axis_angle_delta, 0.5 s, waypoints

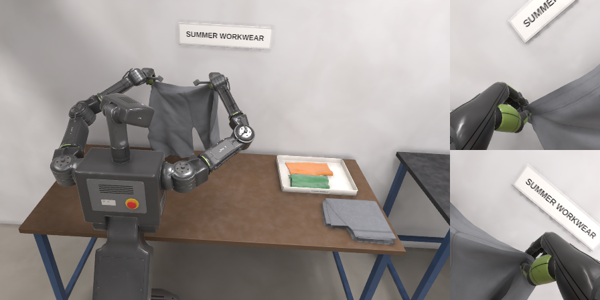R 682 -286 527, 57 7 -82, 81 10 57, 0, tips 15 46 120, 16 61 125, 3 58 124, -13 54 121, -28 56 109. L 694 30 526, 56 -2 -83, -83 3 -56, 0, tips 20 -50 120, 22 -60 127, 4 -50 123, -12 -50 121, -27 -52 110. Base. Camera -963 -370 1154, 85 0 -52, 3 -100 5

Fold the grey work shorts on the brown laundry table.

right position: 4.7 -2.8 -2.4; rotation: 0.15 -0.70 0.70 8.5; thumb: 0.6 2.7 -1.6; index: 0.3 -2.3 -0.9; middle: 0.1 -0.8 -0.4; ring: 0.0 0.0 0.0; little: 0.0 0.1 0.0
left position: 4.8 -2.9 -3.5; rotation: -0.10 -0.99 -0.03 6.5; thumb: 0.1 -2.7 -1.7; index: -0.2 2.8 -1.2; middle: 0.0 0.5 -0.2; ring: 0.0 0.0 0.0; little: 0.0 0.0 0.0
base: 0.0 0.0 0.0
